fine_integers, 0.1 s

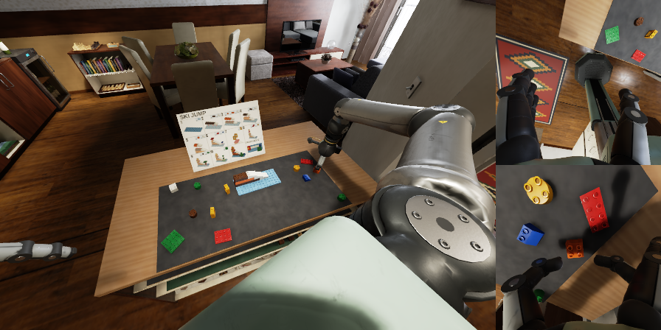R 408 -665 60, 2 1 -100, 49 -87 0, 44, tips 0 -32 129, 23 103 129, 0 30 131, -23 102 129. L 351 250 384, 0 -1 -100, 0 -100 1, 126, tips 0 76 145, 23 -74 147, 0 -74 147, -23 -74 147. Base. Head -33 48. Camera 120 -44 688, 56 -36 -74, -54 -84 0
40795,-66478,6008,-30326,-7848,-354,4374,0,-3165,12889,2303,10268,12916,0,2979,13080,-2303,10240,12943,35117,24957,38420,31365,2,-36,12610,0,7574,14486,2303,-7408,14653,0,-7409,14653,-2303,-7409,14653,0,0,0,-5702,8342

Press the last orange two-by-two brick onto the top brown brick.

40640,-66409,5874,-30337,-7860,-364,4421,0,-3209,12895,2303,10197,12909,0,2992,13074,-2303,10190,13000,35105,24940,38425,31363,1,-23,12610,0,7574,14486,2303,-7410,14652,0,-7410,14652,-2303,-7410,14652,7,2,4,-5690,8340
